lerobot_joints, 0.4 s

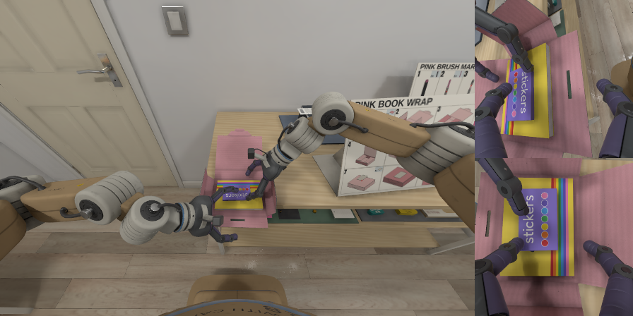R joints 84 23 -77 94 -71 2 161, 411 -38 34, 1 51 -86, 100 -3 0, 78, tips 0 -48 146, 0 47 146. L joints 64 34 -81 136 -47 -44 146, 316 10 28, 35 -68 -64, -87 2 -50, 112, tips 0 65 146, 0 -64 147. Torso joints 399. Base. Head 0 46. Camera 112 0 469, 69 0 -72, 0 -100 0
{"right_j1.pos": 83.6, "right_j2.pos": 22.6, "right_j3.pos": -77.4, "right_j4.pos": 94.1, "right_j5.pos": -70.7, "right_j6.pos": 1.5, "right_j7.pos": 161.1, "right_grip.pos": 62, "right_thumb_x.pos": 0.0, "right_thumb_y.pos": -47.5, "right_thumb_z.pos": 145.8, "right_index_x.pos": 0.0, "right_index_y.pos": 47.0, "right_index_z.pos": 146.3, "left_j1.pos": 63.5, "left_j2.pos": 34.1, "left_j3.pos": -80.6, "left_j4.pos": 136.1, "left_j5.pos": -47.4, "left_j6.pos": -44.4, "left_j7.pos": 146.4, "left_grip.pos": 89, "left_thumb_x.pos": 0.0, "left_thumb_y.pos": 65.1, "left_thumb_z.pos": 146.3, "left_index_x.pos": 0.0, "left_index_y.pos": -63.8, "left_index_z.pos": 146.7, "t1.pos": 398.8, "forward.pos": 0.0, "left.pos": 0.0, "turn_left.pos": 0.0, "pan.pos": -0.1, "tilt.pos": 45.9}

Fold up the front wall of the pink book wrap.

{"right_j1.pos": 83.4, "right_j2.pos": 22.7, "right_j3.pos": -77.6, "right_j4.pos": 94.6, "right_j5.pos": -70.5, "right_j6.pos": 0.7, "right_j7.pos": 161.0, "right_grip.pos": 64, "right_thumb_x.pos": 0.0, "right_thumb_y.pos": -49.6, "right_thumb_z.pos": 145.8, "right_index_x.pos": 0.0, "right_index_y.pos": 47.4, "right_index_z.pos": 146.3, "left_j1.pos": 69.2, "left_j2.pos": 33.3, "left_j3.pos": -78.3, "left_j4.pos": 134.3, "left_j5.pos": -51.7, "left_j6.pos": -39.9, "left_j7.pos": 151.6, "left_grip.pos": 89, "left_thumb_x.pos": 0.0, "left_thumb_y.pos": 64.7, "left_thumb_z.pos": 146.1, "left_index_x.pos": 0.0, "left_index_y.pos": -63.7, "left_index_z.pos": 146.6, "t1.pos": 398.7, "forward.pos": 0.0, "left.pos": 0.0, "turn_left.pos": 0.0, "pan.pos": 0.1, "tilt.pos": 45.9}
